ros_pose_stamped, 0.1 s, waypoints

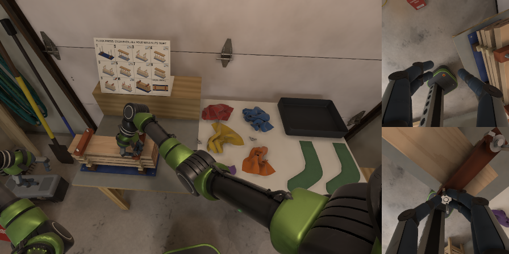R 583 166 218, 0 0 -100, 50 -87 0, 9, tips 0 -15 144, 12 10 146, -12 12 146. L 518 530 262, 0 0 -100, 70 -71 0, 47, tips 0 33 146, 12 -30 147, -12 -31 146. Base. Camera 109 -10 977, 60 -11 -79, -18 -98 0
right_pose: {position: {x: 0.5828, y: 0.1661, z: 0.2183}, orientation: {x: 0.966, y: 0.259, z: 0.001, w: 0.000}}
right_gripper: {position: 0.0094}
right_thumb: {thumb_x: 0.0000, thumb_y: -0.0151, thumb_z: 0.1444}
right_index: {index_x: 0.0115, index_y: 0.0104, index_z: 0.1456}
right_middle: {middle_x: -0.0115, middle_y: 0.0124, middle_z: 0.1459}
left_pose: {position: {x: 0.5184, y: 0.5304, z: 0.2618}, orientation: {x: 0.926, y: 0.378, z: 0.000, w: 0.001}}
left_gripper: {position: 0.0466}
left_thumb: {thumb_x: 0.0000, thumb_y: 0.0330, thumb_z: 0.1460}
left_index: {index_x: 0.0115, index_y: -0.0303, index_z: 0.1467}
left_middle: {middle_x: -0.0115, middle_y: -0.0310, middle_z: 0.1462}
base: {forward: 0.0000, left: 0.0000, turn_left: 0.000}

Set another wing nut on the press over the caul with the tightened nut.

right_pose: {position: {x: 0.5839, y: 0.1663, z: 0.2151}, orientation: {x: 0.999, y: -0.036, z: 0.000, w: 0.001}}
right_gripper: {position: 0.0000}
right_thumb: {thumb_x: 0.0000, thumb_y: 0.0027, thumb_z: 0.1364}
right_index: {index_x: 0.0115, index_y: -0.0031, index_z: 0.1395}
right_middle: {middle_x: -0.0115, middle_y: -0.0039, middle_z: 0.1390}
left_pose: {position: {x: 0.5181, y: 0.5299, z: 0.2623}, orientation: {x: 0.924, y: 0.382, z: 0.002, w: -0.002}}
left_gripper: {position: 0.0473}
left_thumb: {thumb_x: 0.0000, thumb_y: 0.0332, thumb_z: 0.1460}
left_index: {index_x: 0.0115, index_y: -0.0307, index_z: 0.1468}
left_middle: {middle_x: -0.0115, middle_y: -0.0307, middle_z: 0.1461}
